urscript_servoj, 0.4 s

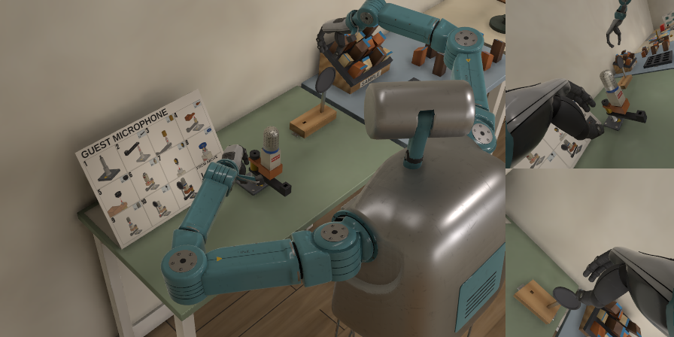R joints 125 54 -114 71 94 -49 13, 665 -410 296, 12 -3 -99, 99 7 12, 29, tips 15 25 124, 24 69 125, 6 69 125. L joints 88 58 -83 119 71 -32 34, 507 99 223, 10 -45 -89, -75 56 -36, 37, tips 15 -20 125, 24 -73 125, 6 -73 125. Torso joints 265. Base. Camera -414 932 1379, 54 -50 -68, -69 -73 0
servoj([2.1846, 0.9360, -1.9968, 1.2324, 1.6394, -0.8639, 0.2310]) # right
rq_move(178) # right
set_thumb([0.015, 0.025, 0.124]) # right
set_index([0.024, 0.069, 0.125]) # right
set_middle([0.006, 0.069, 0.125]) # right
servoj([1.5406, 1.0170, -1.4407, 2.0807, 1.2372, -0.5543, 0.5947]) # left
rq_move(156) # left
set_thumb([0.015, -0.020, 0.125]) # left
set_index([0.024, -0.073, 0.125]) # left
set_middle([0.006, -0.073, 0.125]) # left
set_torso([0.265])
set_base([0.000, 0.000, 0.0000])

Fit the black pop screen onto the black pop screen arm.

servoj([2.0373, 0.8201, -1.9459, 0.9320, 1.7622, -0.8950, 0.0994]) # right
rq_move(177) # right
servoj([1.5410, 1.0174, -1.4408, 2.0807, 1.2399, -0.5536, 0.5929]) # left
rq_move(157) # left
set_index([0.023, -0.072, 0.125]) # left
set_base([0.000, 0.000, 0.0002])
